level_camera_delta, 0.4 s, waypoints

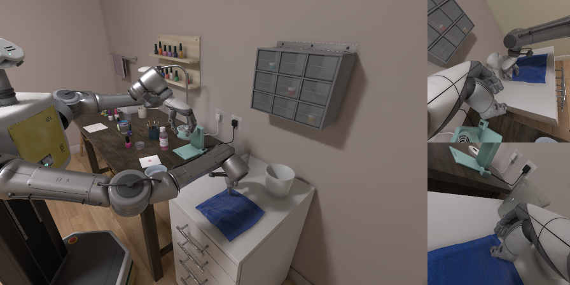R 88 601 721, 1 99 10, 12 -10 99, 32, tips 15 26 134, 25 75 135, 6 75 135, -11 75 131. L -121 363 781, 0 100 0, -99 0 13, 31, tips 15 -27 134, 25 -74 135, 6 -74 135, -11 -75 131. Camera 603, 1 46 89, 100 -3 0

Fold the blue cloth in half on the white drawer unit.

R498498517516503497499t500500500i500501500m500501500r500500500 L502502497500499500501t500500500i500500501m500500500r500500500
